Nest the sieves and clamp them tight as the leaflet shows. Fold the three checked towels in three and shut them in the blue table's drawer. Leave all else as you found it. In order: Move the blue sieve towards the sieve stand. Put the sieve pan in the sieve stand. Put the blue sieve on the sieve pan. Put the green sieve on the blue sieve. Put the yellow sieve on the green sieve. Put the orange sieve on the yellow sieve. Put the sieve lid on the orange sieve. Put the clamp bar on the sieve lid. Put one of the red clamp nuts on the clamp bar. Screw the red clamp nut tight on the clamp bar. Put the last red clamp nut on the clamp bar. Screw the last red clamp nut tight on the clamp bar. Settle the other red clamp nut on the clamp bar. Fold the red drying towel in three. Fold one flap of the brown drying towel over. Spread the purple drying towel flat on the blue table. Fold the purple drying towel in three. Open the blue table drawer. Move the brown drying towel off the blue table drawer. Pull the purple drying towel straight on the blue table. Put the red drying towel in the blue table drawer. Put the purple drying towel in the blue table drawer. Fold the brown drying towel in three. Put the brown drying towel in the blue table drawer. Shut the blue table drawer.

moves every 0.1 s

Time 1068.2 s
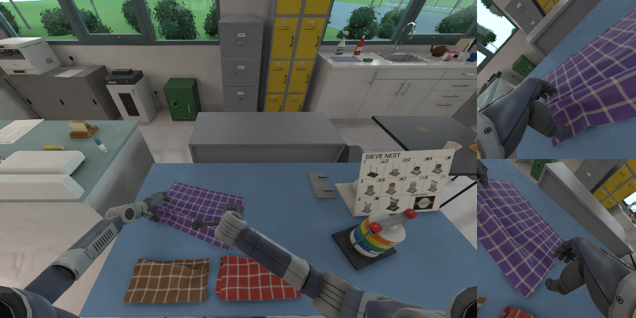C544 R493665331500600500500500600050t515514624i521579625m504580626r488580622l472582609e560633268 L412686357503599513479513403081t515499624i521403626m504404625r487404621l472404606e394613253 E500544

L500502495t500497500i500502499m500505500r500505500l500501501
L501503495t500496500i500505499m500505500r500505500l500506502
L501503496i500507499m500505500r500505500
L500503495t501491500i500501501
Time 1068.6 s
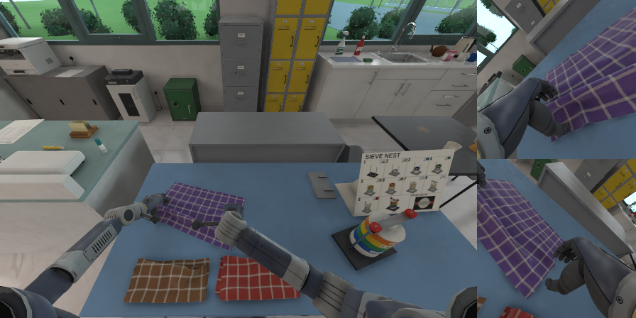C544 R493665331500600500500500600050t515514624i521579625m504580626r488580622l472582609e560633268 L412686356503599513479513403067t515493625i521410625m504411625r487411621l472410608e394613252 E500544

L500503494t501478498i500507501m500507500r500503500l500502501
L501503495t502472496i500511500m500509499r500503500l500502501
L502502497t502469493i500517499m500511499r500505500l500504501
L501500498500500500500t499516501i501501499m500500501r500503500l500502500
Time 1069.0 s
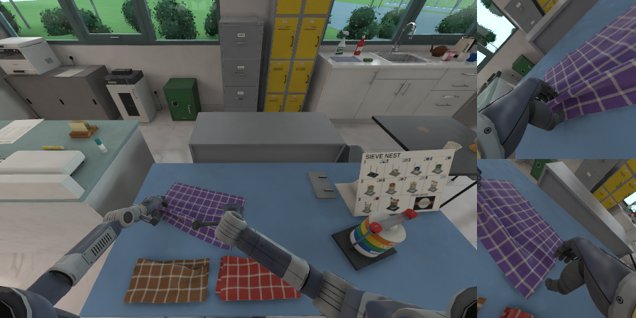C544 R493665331500600500500500600050t515514624i521579625m504580626r488580622l472582609e561633267 L412687354503599513479513403029t516465621i520422626m504420624r487415621l472413609e395613251 E500544

L501499498498500500500m500496501l500501500
L501499499497500501500t499524503
L501502499495500502500t500515501
L501504500495500501500t500511501l500501500
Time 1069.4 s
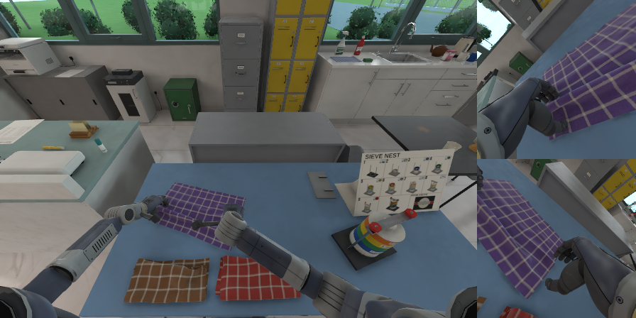C544 R493665331500600500500500600050t515514624i521579625m504580626r488580622l472582609e560633268 L412687355502600507479507402056t515487624i521417625m504417625r487416621l472414609e394612253 E500544

L500503500496500501500
L500503498t501507500
R501500499 Lt501505500
hold
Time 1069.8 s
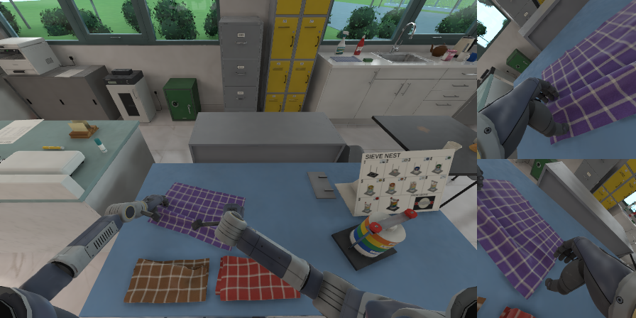C544 R493666331500600500500500600050t515514624i521579625m504580626r488580622l472582609e560633267 L412687355501600504479504402061t515493624i521417625m504417625r487416621l472414609e393611255 E500544

Lt501502500
Lt501501500
Lt501500500
L501503499499500500500
L501503499497500500500t501499500
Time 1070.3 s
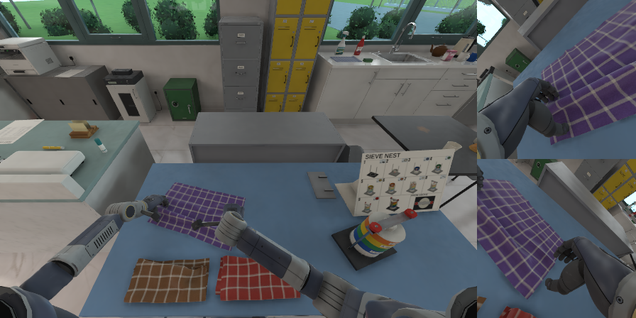C544 R493666331500600500500500600050t515514624i521579625m504580626r488580622l472582609e560633267 L411687355501600503479503402061t515493624i521417625m504417625r487416621l472414609e393611255 E500544

Lt501498500
Lt501500500i500498500m500498500r500498500l500498500
L502502499
L502502500t501502500i500496500m500496500r500496500l500496500
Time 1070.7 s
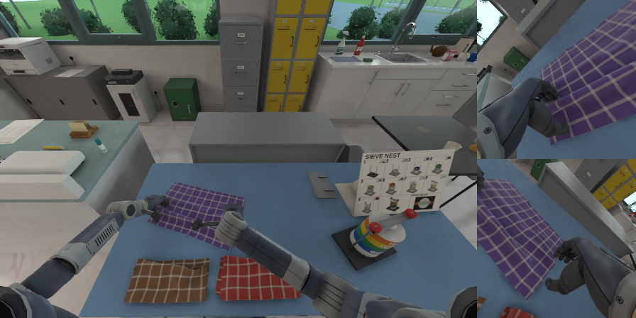C544 R493666331500600500500500600050t515514624i521579625m504580626r488580622l472582609e561633267 L412688355501600501479501402063t514493624i521415625m504415625r487414621l472412609e393610257 E500544

L502502501t501502501m500496500
L502502502t502503501i500497500m500495500r500497500l501498499
Lt502503501i500497500m500495500r500497500l501498499
L501502501t502504500i500496500m500496500r500496500l500496499
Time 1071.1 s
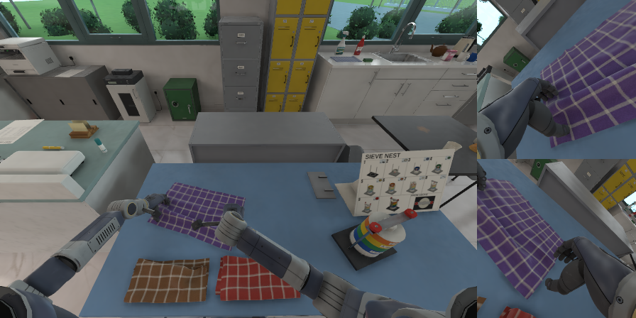C544 R493666331500600500500500600050t515514624i521579625m504580626r488580622l472582609e560633267 L412688356501600501479501402072t514497625i522411625m504409625r487410621l473409608e393610258 E500544

L501502501t502504500i499496500
L502502501t502506499i499495500m500497500r500495500l500497499
L502502501l500498499
L502502501t502506499i500496500m500495500r500496500l500497498
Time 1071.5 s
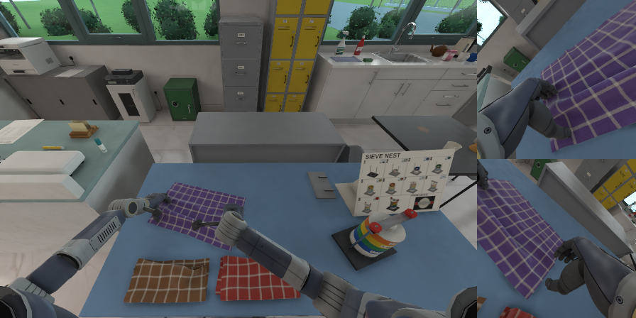C544 R493666331500600500500500600050t515514624i521579625m504580626r488580622l472582609e561633267 L412688357501600501479501402081t515502624i521406625m504407625r487405622l472405607e394610259 E500544

L502502501t502505500m500495500r500497500l500497499
L502501501t501504500i500497500m500495500
L501501501t501504500i500497500m500494500r500497500l500499500
L501501501t501504500i500496500m500494500r500496500l500497499
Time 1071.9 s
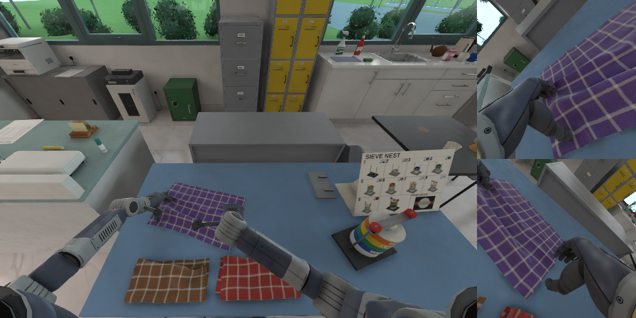C544 R493666331500600500500500600050t515514624i521579625m504580626r488580622l472582609e561633267 L413688358501600501479502402094t516509624i521401625m504400625r487401622l472402606e394610260 E500544

L501501501t501504499i500497500m500493500r500496500l500497498
L501501502t500503499i500497500m500493500r500496500l500496498
L501501502i500497500m500494500r500497500
L502501502t499503499i500496499m500493500r500496500l499495497
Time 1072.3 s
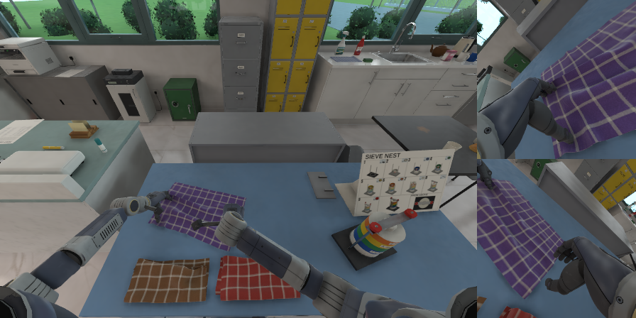C544 R493666331500600500500500600050t515514624i521579625m504580626r488580622l472582609e561633267 L413688359501600502479502402096t516512623i521396625m504395625r487396622l472398604e394610261 E500544

L502501502m500493499l500497498
L501501501
Lt500501499
Lm499497500
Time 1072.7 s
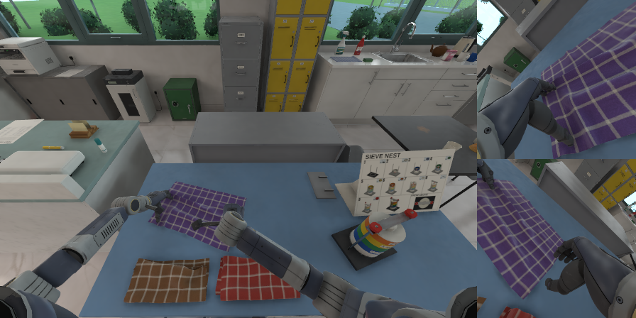C544 R493666331500600500500500600050t515514624i521579625m504580626r488580622l472582609e561633267 L413688360501600502479502402096t515515622i521394624m504389625r487394622l473399604e395610262 E500544

L501500499m500502501
Lt500499500m500503501
Lm500504500
Lt500498501m500504500
Lm500504500
Lt500498501
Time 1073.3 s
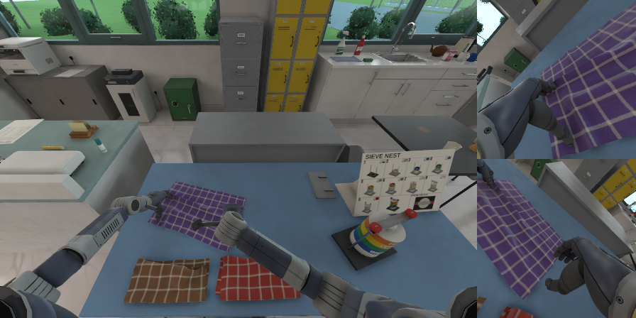C544 R493666330500600500500500600050t515514624i521579625m504580626r488580622l472582609e561633267 L413688360501600502479502402096t515514622i521394624m504392625r487394622l473399604e395610262 E500544

Lm500503501
Lt500497501
hold
hold
R501499500 L500499499t500497501
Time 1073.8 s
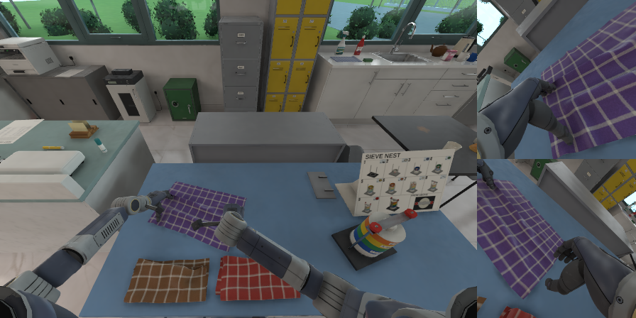C544 R493666331500600500500500600050t515514624i521579625m504580626r488580622l472582609e561633267 L413688360501600502479502402096t515513622i521394624m504394625r487394622l473398604e395610262 E500544

L501498499
R500499501500499500500 L501494499499500501500t500499500
R500499503500498500500 L501490499t500501499i500501500
R500498505500497501500 L502487498500499500500t500501500e494494499
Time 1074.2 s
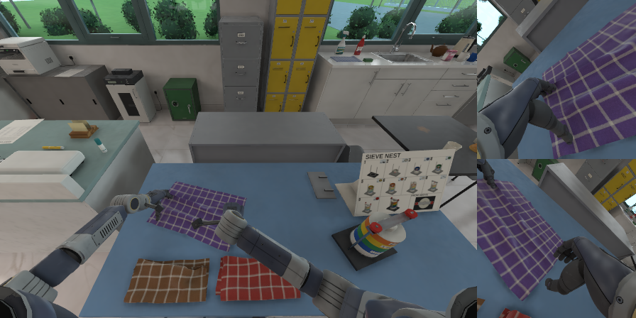C544 R493665331500600500498500600050t515514624i521579625m504580626r488580622l472582609e561633268 L413686360500600501479501402096t515511622i521395624m504395626r487394622l473398604e394609261 E500544

R499497506500496501500 L503486497500497500500t500499501i500502500r500502500l499499499
R497497509500494500500 L504486495500495500500
R495497512500492500500 L505487494500492500500t500497501i500503501l499500500
R494498514500491500500 L506489492499489500500t500495502i500503502r500503500
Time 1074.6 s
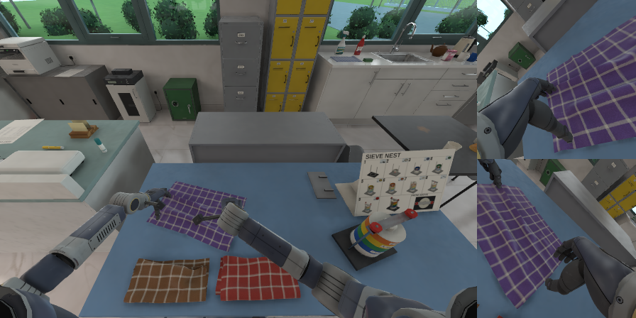C544 R490664337500600499488501599050t515514624i521579625m504580626r488580622l472582609e561631272 L415680358500600501489501401096t515509624i521398625m504395626r487396622l472401605e392609258 E500544

R494497516501491500500 L507489491500487500500t500498501i500503501r500502500l500501500
R493497516501491501500 L507490490500486500500t500497500i500503500m500504499r500504500
R493497516500490501500 L507490490500486500500t500497500i500503500m500504500r500505500
R493497516500490500500e502489519 L507490491500486500500i500503500m500505500l499499500e510511493
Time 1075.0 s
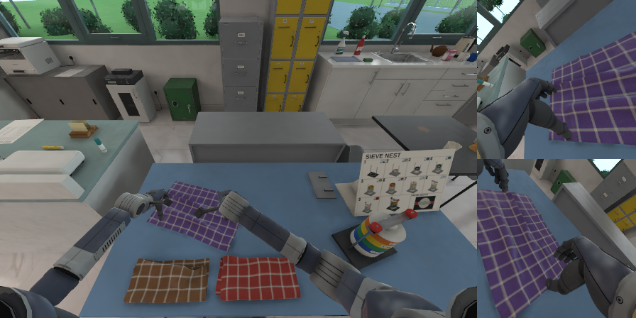C544 R487663344500600500473500596050t515514624i521579625m504580626r488580622l472582609e561628278 L417675354500600501510501401090t515505624i521402626m504399625r487401622l473404607e396615253 E500544

R493497516500490500500 L506490491500486500500i500504500m500505500r500504500l499499500
R493497516500490500500 L507490491500486500500m500505500r500503500l499500500
R493497516500490501500 L507490490500486500500t500504499i500503500m500505500r500504500l500502501
R493496516501491501500 L507490490499486500500t500506499i500503500m500505500r500504500l500502501
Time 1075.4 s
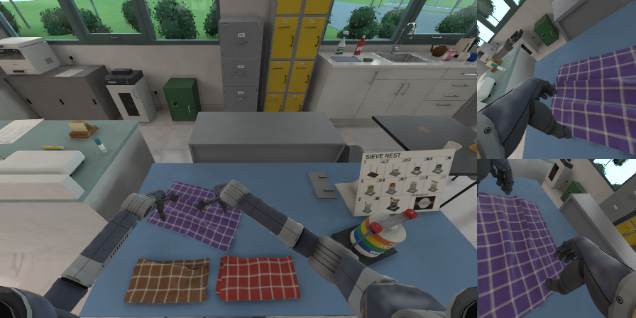C544 R484662351500600499459501591050t515514624i521579625m504580626r488580622l472582609e561623286 L420671350501600501531501405084t515505625i521407626m504405625r487406622l472406607e402620249 E500544

R493497516501491500500 L507490490499486500500t500494501i500503500m500502500r500505500l500503501
R493497516500490500500 L507490491500487500500t500499500i501500500m500501500r500501500l500501500
R493497516500490501500 L507490491500487500500t500492500i500504500m500505500r500504500l500503501
R493497516500490501500 L507490490500486500500t500492499i500504500r500504500l500503501e509505504
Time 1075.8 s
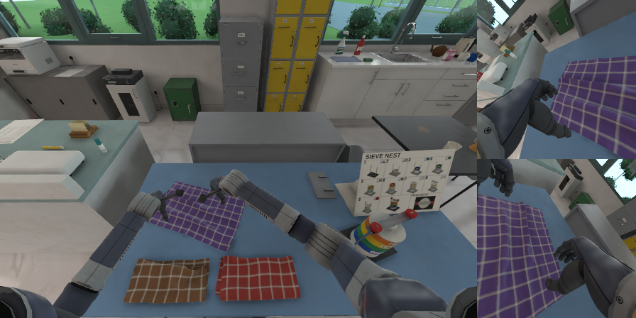C544 R480661359500600500446500584050t515514624i521579625m504580626r488580622l472582609e559619292 L422667346501600501550500414075t515500625i521410626m504410625r487410622l472409608e407624249 E500544

R493497516500490500500 L507490490500486500500t500491499i500504500m500505500r500505500l500504501
R493497516501491500500 L507490490500486501500t500493500i500504500m500505500r500504500l500504501
R493497516501491501500 L507490490499486500500t500496500i500504500m500505500r500504500l500504500
R493497516500490501500 L507490490499486500500t500496500i500504500m500505500r500504500l500503500
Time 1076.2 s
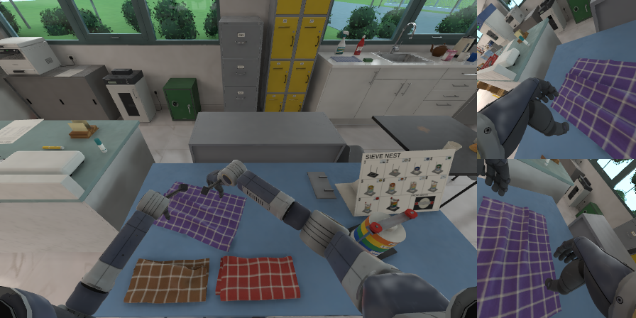C544 R476661366500600500434500575050t515514624i521579625m504580626r488580622l472582609e556613298 L425663342501600501568500427061t515491625i521415626m504416625r487416622l472415609e411627250 E500544

R493497516500490500500 L507490491500487500500t500497500i500504500m500504500r500504500l500503500
R494496514501491500500 L506491491500488500500t500496500i500504500m500503500l500502500
R495496512501492501500 L506492492500489500500t500496500i500502500r500502500l500502500
R496497509500495501500 L505494494500492500500t499500500l500501500
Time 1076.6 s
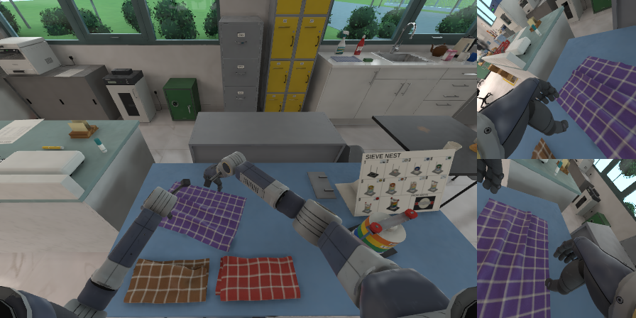C544 R473659373500600500425500566050t515514624i521579625m504580626r488580622l472582609e551607302 L427660339501600501580500440053t515487625i521419626m504420625r487419622l472418609e415628253 E500544

R498498506500497500500 L503496496500494500500t500496500i500503500m500502500l500501500
L502498497t501486498i500508499m500505499
R500499500 Lt500499500i500501500m500501500
Lm500499500
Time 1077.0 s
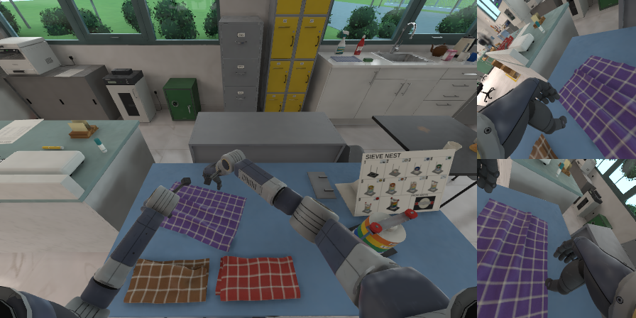C544 R473659374500600500424500565050t515514624i521579625m504580626r488580622l472582609e549606304 L428659338501600501582500443041t516479624i521424625m504423625r487420622l472418609e416629254 E500544

hold
hold
hold
R501499498500499500500
L500500499
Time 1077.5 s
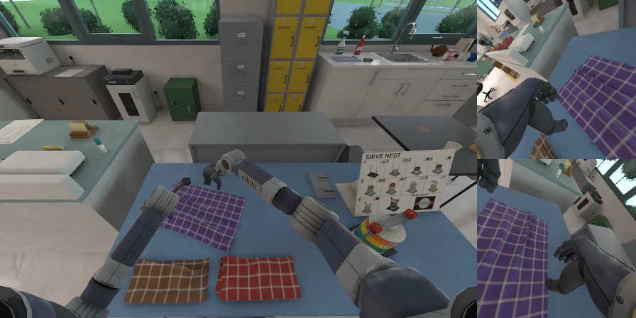C544 R473659374500600500424500564050t515514624i521579625m504580626r488580622l472582609e549606304 L428659338501600501582500443050t515486625i521421626m504421625r487420622l472418609e416629254 E500544

hold
hold
L501499499
R503500499 L502499500
R504500499500501500500 L503499500 B500501502
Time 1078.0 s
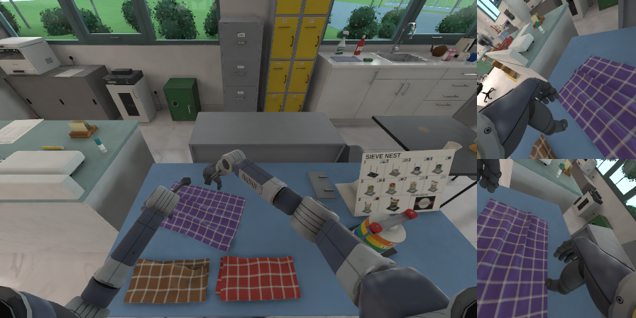C544 R473659374500600500423500564050t515514624i521579625m504580626r488580622l472582609e549606304 L428659339501600501582500442050t515486625i521421626m504421625r487420622l472418609e416629254 E500544

R506499500 L505499501500501501500e496497507 B500501504
R508499500500501500500 L506499501 B500501505
R510499500500502500500 L508500502500501500500 B500502506
R513499500 L511500503500502500500 B500503508
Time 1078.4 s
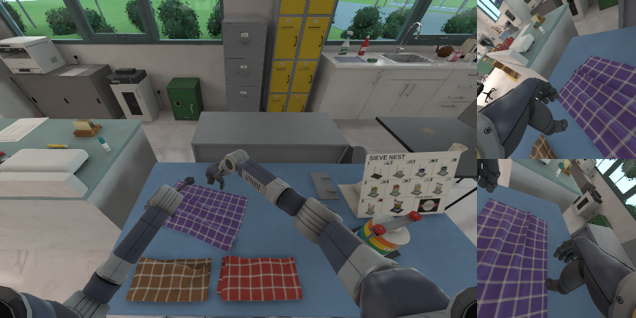C544 R476659375500600500425500566050t515514624i521579625m504580626r488580622l472582609e552606303 L431659340500600501581500441050t515486625i521421626m504421625r487420622l472418609e415628256 E500544

R514499500500502500500 L512499504500502500500 B500503510
R516500501500502500500e512501499 L513499504500502500500 B500503512
R518500501500502500500 L515499505500503500500 B500504513
R521499501500503500500 L517499506500503500500 B500505514
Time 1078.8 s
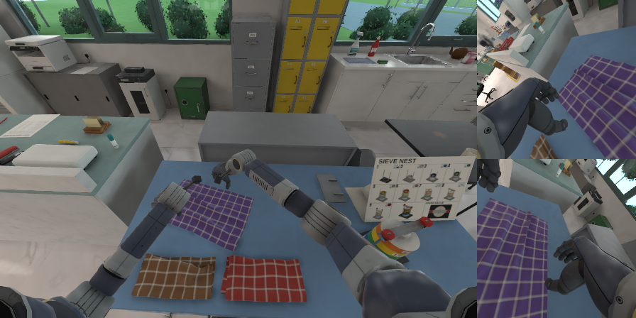C544 R484659376500600500427500568050t515514624i521579625m504580626r488580622l472582609e557608302 L436659343500600500579500438050t515486625i521421626m504421625r487420622l472418609e416627261 E500544

R522499500500503500500 L518499506500503500500 B500505515
R523499500500503500500 L520499506500503500500 B500505517
R525499500500504500500 L521499506500504500500 B500505518
R527499500500504500500 L522499506500504500500e503495516 B500506519
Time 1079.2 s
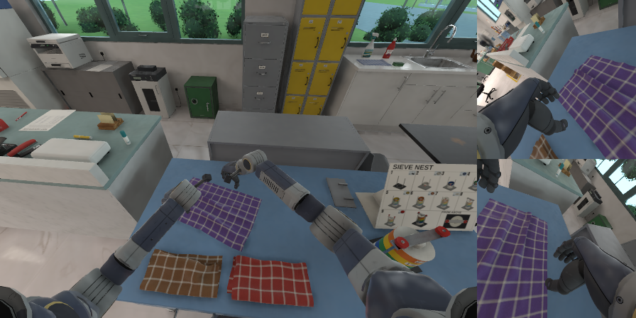C544 R494659376500600500431500572050t515514624i521579625m504580626r488580622l472582609e564611299 L445659346500600500575500434050t515486625i521421626m504421625r487420622l472418609e418626267 E500544

R528500500500504500500 L524500507501504499500e504494517 B499506520
R529500499500504500500 L525500507501504499500 B499507521
R530499498500504500500 L525499506500505500500 B500507521
R531499498500505500500 L526499506500505500500 B500507522
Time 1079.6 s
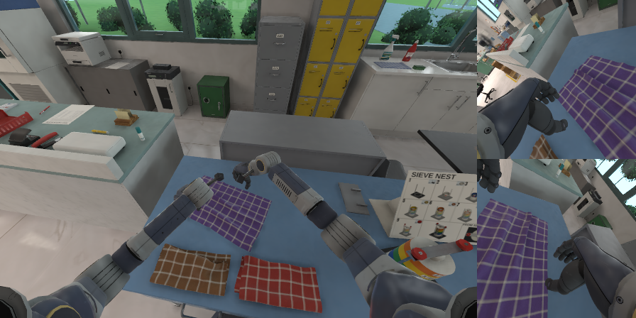C544 R507659376500600500436500577050t515514624i521579625m504580626r488580622l472582609e571614294 L456659349500600500571500429050t515486625i521421626m504421625r487420622l472418609e421624274 E500544

R532500499500505500500 L528500506500505500500 B500507523
R533500498500505500500e517504490 L529499506500504500500 B500507524
R533499496500505500500 L529499505500504500500 B500507524
R533499495500505500500 L529499505500505500500e511493518 B499507524
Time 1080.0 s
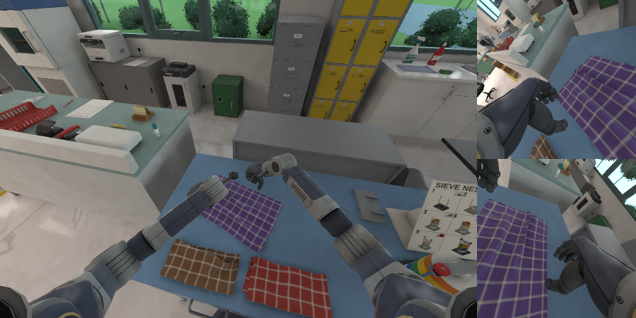C544 R521659375499600500442500581050t515514624i521579625m504580626r488580622l472582609e578616288 L468659352500600500566500425050t515486625i521421626m504421625r487420622l472418609e426622281 E500544

R533499495500504499500 L529499504501506500500e512492517 B499508524
R533499494500504499500 L529499503501505500500e514493516 B500508524
R532500494500505500500 L529500503500505499500e516494515 B500507524
R533500494500505500500 L529500503500505499500e516494514 B500507524
